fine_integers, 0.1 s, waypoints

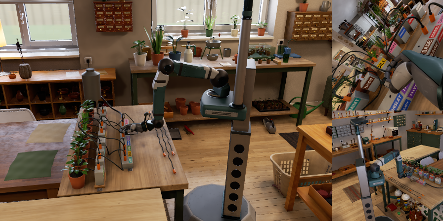R 602 285 79, 47 88 -10, 84 -48 -25, 0, tips 18 38 105, 19 52 107, 7 45 63. Base. Camera -10 1789 909, 20 -90 -39, -98 -22 1
60223,28532,7907,-17132,-7492,-13258,0,1795,3771,10546,1948,5234,10743,656,4463,6261,0,0,0

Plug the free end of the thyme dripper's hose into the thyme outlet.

60267,28615,7114,-17040,-7542,-13392,13,1963,5286,9661,2231,3837,9833,653,4471,6347,20,0,2
